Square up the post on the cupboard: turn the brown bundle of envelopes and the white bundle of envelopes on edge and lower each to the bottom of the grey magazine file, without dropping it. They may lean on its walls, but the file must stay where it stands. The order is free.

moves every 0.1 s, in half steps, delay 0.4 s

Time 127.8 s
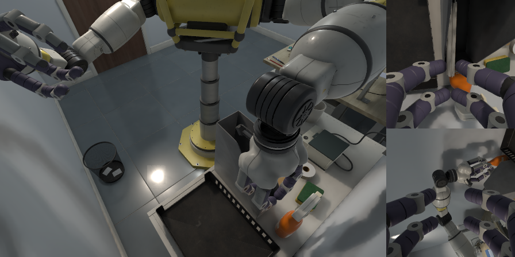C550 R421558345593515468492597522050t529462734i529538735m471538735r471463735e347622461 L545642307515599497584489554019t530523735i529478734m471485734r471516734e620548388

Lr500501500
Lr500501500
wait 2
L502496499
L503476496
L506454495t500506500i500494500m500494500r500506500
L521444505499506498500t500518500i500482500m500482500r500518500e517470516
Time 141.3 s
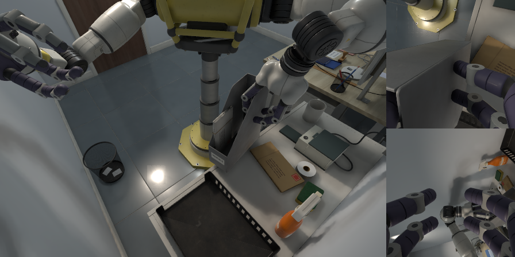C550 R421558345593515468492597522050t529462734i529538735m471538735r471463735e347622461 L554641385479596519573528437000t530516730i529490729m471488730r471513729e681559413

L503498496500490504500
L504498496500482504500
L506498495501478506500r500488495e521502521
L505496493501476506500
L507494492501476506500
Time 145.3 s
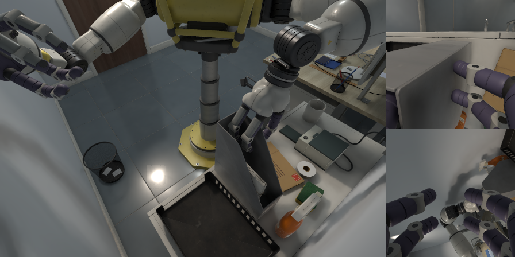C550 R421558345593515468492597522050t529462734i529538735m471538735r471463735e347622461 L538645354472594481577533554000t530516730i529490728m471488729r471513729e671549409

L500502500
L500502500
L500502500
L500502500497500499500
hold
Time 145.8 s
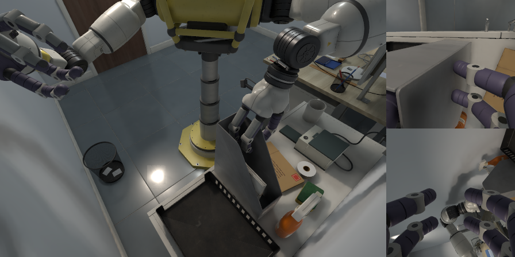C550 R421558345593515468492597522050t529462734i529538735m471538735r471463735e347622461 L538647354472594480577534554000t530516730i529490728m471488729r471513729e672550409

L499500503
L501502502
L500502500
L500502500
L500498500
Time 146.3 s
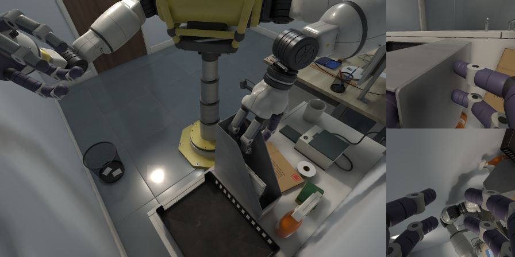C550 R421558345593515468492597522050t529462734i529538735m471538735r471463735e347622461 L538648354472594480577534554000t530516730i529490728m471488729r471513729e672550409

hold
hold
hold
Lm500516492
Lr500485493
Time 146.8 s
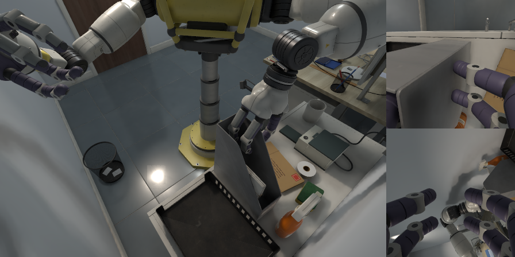C550 R421558345593515468492597522050t529462734i529538735m471538735r471463735e347622461 L538648354472594480577534554000t530516730i529490728m471489729r471513729e672551409

L500500500500500500500t500497500i500505498m500509496r500492497
Lt500499500i500501500m500501500r500499500
Lt500502500i500498500m500498500r500502500
Lt500504500i500496500m500496500r500504500
Lt500511501i500488501m500488501r500511501
Lt500514503i500483504m500483503r500516504
Lt500510503i500485504
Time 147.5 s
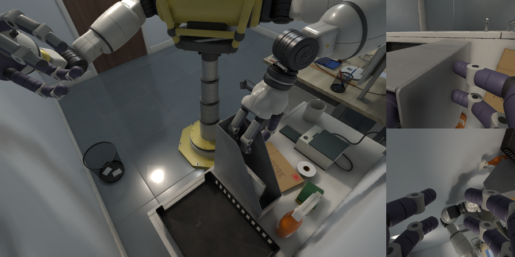C550 R421558345593515468492597522050t529462734i529538735m471538735r471463735e347622461 L538648354472594481577534554002t530516730i529489729m471487730r471513729e671551408

Lt500506503i500490504m500491503r500509504
Li500495502m500496502r500504502
Lt500502501
Lr500501500
Li500499500
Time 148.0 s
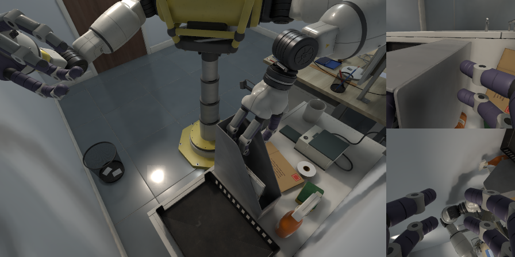C550 R421558345593515468492597522050t529462734i529538735m471538735r471463735e347622461 L538648354472594480577534554033t530530733i529472733m471471733r471529733e672551408

Lr500501500
hold
hold
L500502500
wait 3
L502476499
L501450497
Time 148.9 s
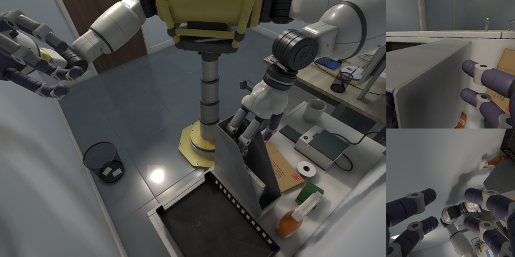C550 R421558345593515468492597522050t529462734i529538735m471538735r471463735e347622461 L538648354472594480577534554039t530532734i529468734m471468734r471532734e672551408

L501434497m500499500
L501430497e496472511
L504418496e496464515
L504402496e497464517
L506394499e496466515
L507400501501502497500t500506500i500493500m500494500r500506500e496466513
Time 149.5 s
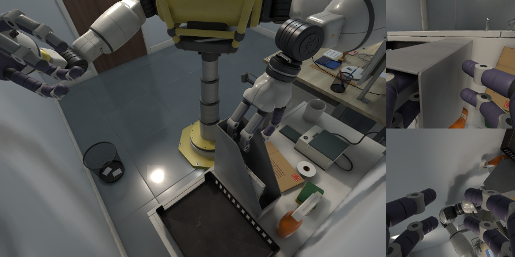C550 R421558345593515468492597522050t529462734i529538735m471538735r471463735e347622461 L538638354472594480577535554039t530532734i529468734m471468734r471532734e672547411

L514424515499510494500t500518500i500481500m500482500r500518500e501474515
L526452534497520490500t500529500i500470500m500471500r500529500e509484518
L535482547497528486500t500535500i500464500m500464500r500537500
L538500553496532484500t500537500i500462500m500462500r500539500
L536512554496532482500t500537500i500461500m500461500r500539500
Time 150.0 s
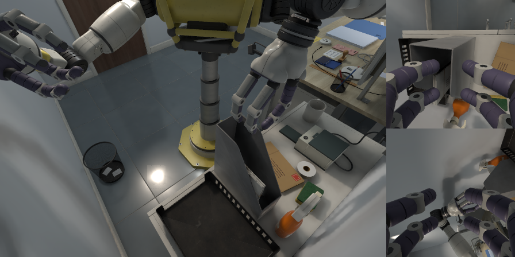C550 R421558345593515468492597522050t529462734i529538735m471538735r471463735e347622461 L540612354472594480578534552045t530536735i529465734m471464734r471535734e673539415

L537514555497532481500t500538500i500461500m500463500r500537500e514498515
L539512556499532480500t500524499i500474499m500473499r500526499e514496515
L539510556500532482500t500512499i500486499e513500513
L536516554500532482500t500504499r500505499e513502512
L533522548497532481500t500503500m500499500r500502500
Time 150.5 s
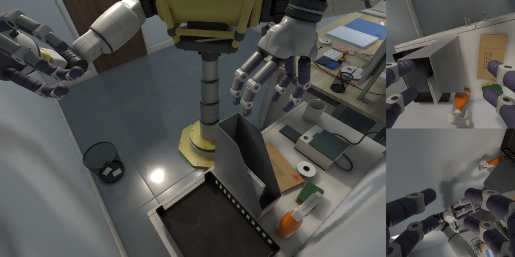C550 R421558345593515468492597522050t529462734i529538735m471538735r471463735e347622461 L550609367479596482593525527156t530591735i529410735m471410736r471590735e679539420

L525532541497532481500t500501500
L519542533499532480500
L512554523500532482500
L505564515498530483500e484504481
L503570510498530483500e479502477
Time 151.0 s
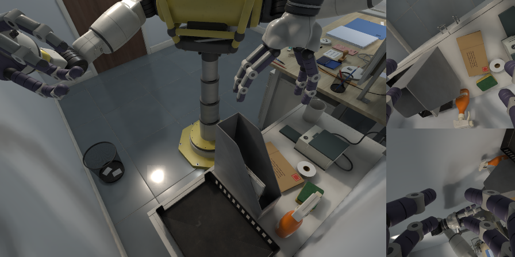C550 R421558345593515468492597522050t529462734i529538735m471538735r471463735e347622461 L560613381489598482599511496196t530612734i529390734m471390735r471610734e684541424

L500570509496532484500e476506474
L499570507496532484500e478510473
L502570508496530484500e476510474
L502570508495530485500e476512474
L500570509495532485500e478512473
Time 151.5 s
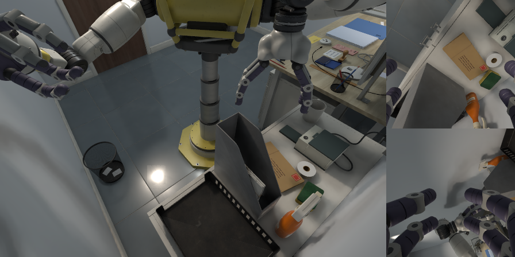C550 R421558345593515468492597522050t529462734i529538735m471538735r471463735e347622461 L563629386500598481594494466195t530611734i529390734m471390735r471611735e679543418

L500570509496532487500e473514473
L500570509496530487500e472518471
L502574508496530487500e470518471
L502580508496532487500e467520470
L500588509497530486500
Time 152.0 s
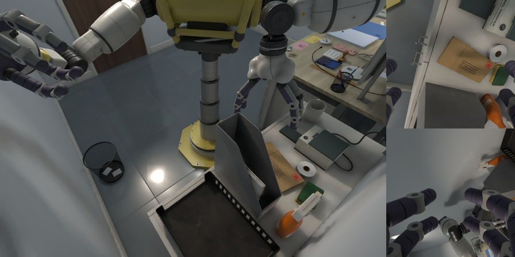C550 R421558345593515468492597522050t529462734i529538735m471538735r471463735e347622461 L564649388508597476577478440195t530611734i529390734m471390735r471610735e672546411

L501596506496528487500
L499598503497524490500
L500596504496520493500e465544466
L501578502497516495500e471534474
L501556502498512496500e485528483
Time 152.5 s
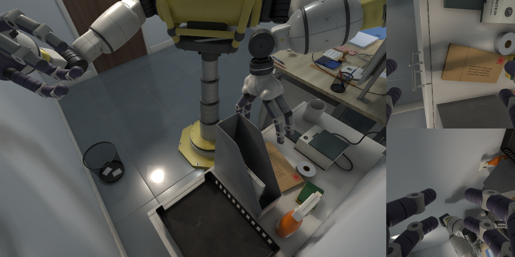C550 R421558345593515468492597522050t529462734i529538735m471538735r471463735e347622461 L564671389514594469552466422195t530611734i529390734m471390735r471610735e660553400

L501528502e496516493
L501510502
hold
hold
L500516500e510530497
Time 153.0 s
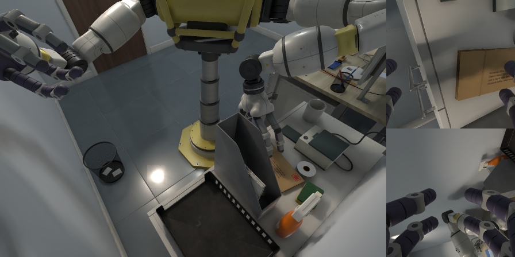C550 R421558345593515468492597522050t529462734i529538735m471538735r471463735e347622461 L564692389516592464536461415195t530610734i529390734m471390735r471610735e652561394

L500532500e514558493
L500540500e506554490
L498536501
L494520505
L489508510
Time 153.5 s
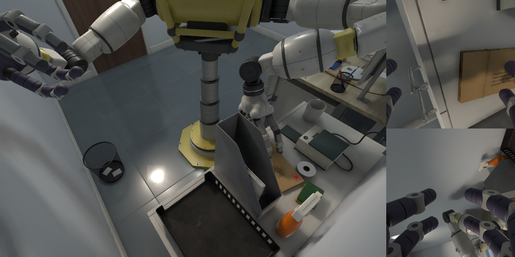C550 R421558345593515468492597522050t529462734i529538735m471538735r471463735e347622461 L564695389516592464536461415195t530610734i529390734m471390735r471610735e654567393

L482504518
L472504525t500498501r500497501
L465502529503496501500t500497501
L461502529503490501500r500496501
L460502527504488503500t500496501r500496501
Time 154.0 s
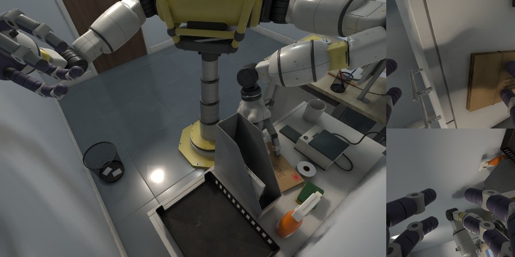C550 R421558345593515468492597522050t529462734i529538735m471538735r471463735e347622461 L563700391516592463537460416197t530612734i529390734m471390735r471613734e650572390

L460502527505486502500r500496501e440506483
L461504524504484500500t499496501r500496501e439502481
L462504521503484501500
L467504519504486503500
L474504515504488503500t500496501r500496501
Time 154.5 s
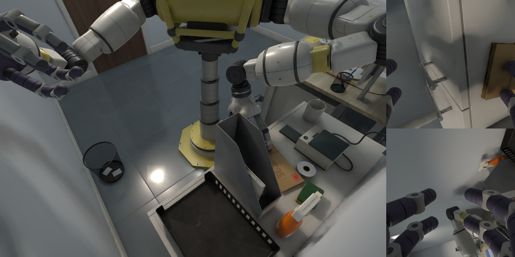C550 R421558345593515468492597522050t529462734i529538735m471538735r471463735e347622461 L553700398519592464543460419197t530612734i529390734m471390735r471612734e633574384

L484502508
L495502503t500498501r500496502
L500502500504500503500t501502500r500495502
Lt501503499
L500500500t500496499i500507500m500506500r500491501
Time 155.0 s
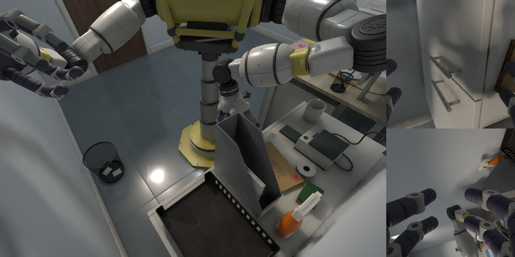C550 R421558345593515468492597522050t529462734i529538735m471538735r471463735e347622461 L545700403524591467554459426193t529608735i529390734m471390735r471611734e621576381

L502484499503498501500t500489500i500513501m500512500r500486501
L507466496502494504500t500489500i500512500m500511500
L513464489497486508500t500492500i500512500m500511500r500488500
L519474484494478510500t500496500i500511500m500511500r500489500
L525476479490472512500t500496500i500511500m500511500r500489500
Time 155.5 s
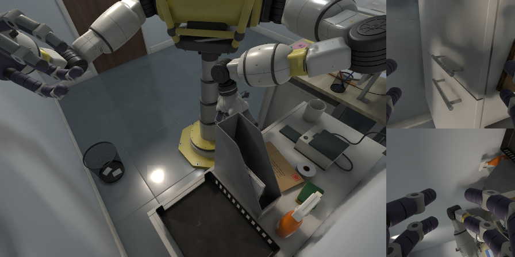C550 R421558345593515468492597522050t529462734i529538735m471538735r471463735e347622461 L544700403523592467554460426187t530606735i529394735m471393735r471609734e621575382

L527474478489470514500t500495500i500510500m500511500r500489500
L525474479489470514500t500492500i500505500m500504500r500496500
L525474479488470513500t500491500i500504500m500504500r500496500
L525476479487472511500t500501500m500501500r500499500e534490514
L525476479487470511500t500498500i500512500m500511500r500489500e536490513
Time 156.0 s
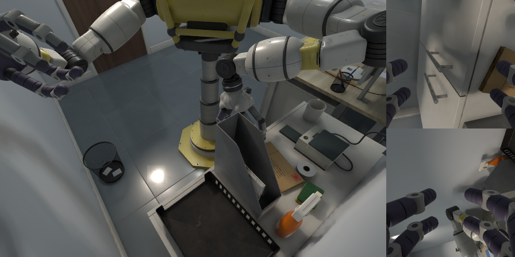C550 R421558345593515468492597522050t529462734i529538735m471538735r471463735e347622462 L549691399521592467570462440156t530594735i529412735m471411735r471589735e635572385

L526476476488470513500t500498500i500501500m500502500r500498500e538494517
L527480473488470513500i500502500m500503500r500497500
L527486469488470513500t500496500i500494500m500496500r500504500
L527490464488472513500
L529496463488472513500i500497500
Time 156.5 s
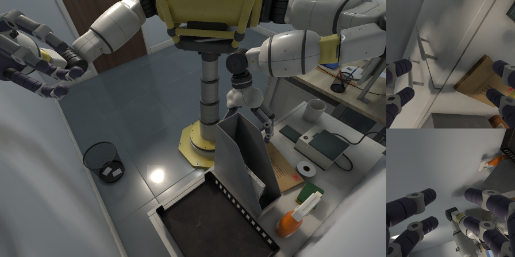C550 R421558345593515468492597522050t529462734i529538735m471538735r471463735e347622462 L556684393519591463589468467141t530588735i529422735m471420735r471580735e647570389

L529500461487470511500
L529502459487470511500
L528500457487470513500
L530500458487472513500e534510519
L530502458487472513500e531508518
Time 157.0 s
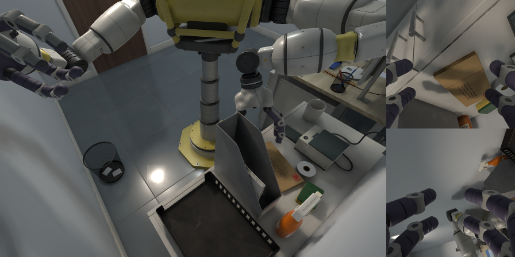C550 R421558345593515468492597522050t529462734i529538735m471538735r471463735e347622461 L563681383518589459598479497140t530583735i529418735m471418735r471582735e659573394

L527502460488472513500
L526504462489474510500
L521512467490482507500
L514522475494490505500
L511530481
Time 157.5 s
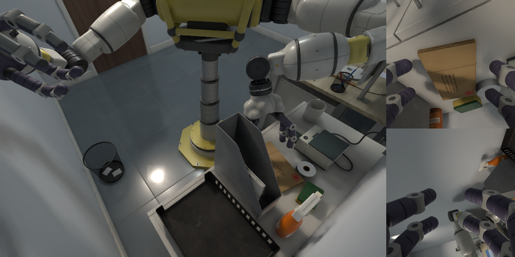C550 R421558345593515468492597522050t529462734i529538735m471538735r471463735e347622461 L571682371519587455596493527140t530583735i529418735m471418735r471582735e669577399

L507532487
L504522494
L502508499500500500500
L502508499
hold
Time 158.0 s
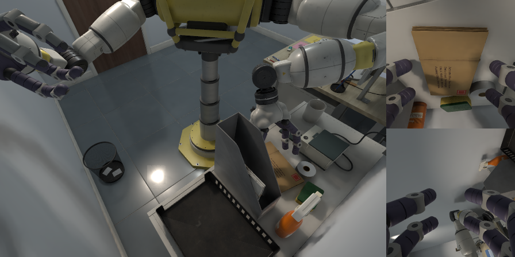C550 R421558345593515468492597522050t529462734i529538735m471538735r471463735e347622461 L576687364520586453592500539140t530583735i529418735m471418735r471582735e672581401

Lt500494500i500504501m500504500r500496500
L500506500i500505500
L499504498t500488500i500511500m500510500r500490500
Lt500489500i500512500m500511500r500489500
Li500513500m500511500r500489500
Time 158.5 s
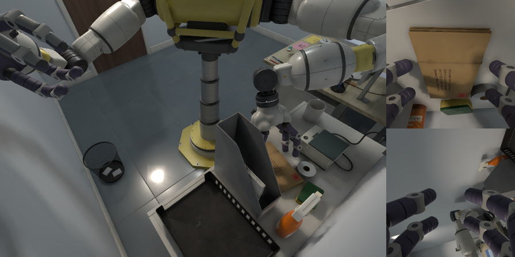C550 R421558345593515468492597522050t529462734i529538735m471538735r471463735e347622461 L575688363519586453592501539139t529582735i529418734m471418735r471582735e672582401

Lt500495500i500506501m500505500r500495500
Lt500495500i500506501m500505500r500495500
Lt500498500i500506500m500504500r500496500
Lt500496500i500505500
Li500505500
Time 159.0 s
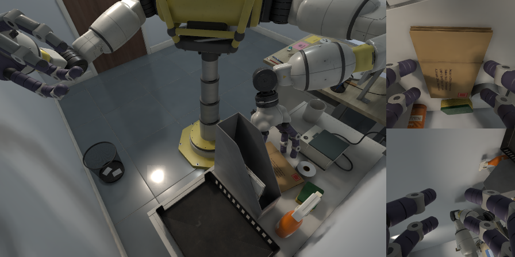C550 R421558345593515468492597522050t529462734i529538735m471538735r471463735e347622461 L575688363519586453592501539117t529571735i529428734m471431735r471569735e672582401

Lm500504500r500496500
Lt501492500i500513500m500512499r500488499
Lt501486498i500521498m500520497r500480497
Lt500488499i500520499m500515498r500485498
Lt500487499i500518499
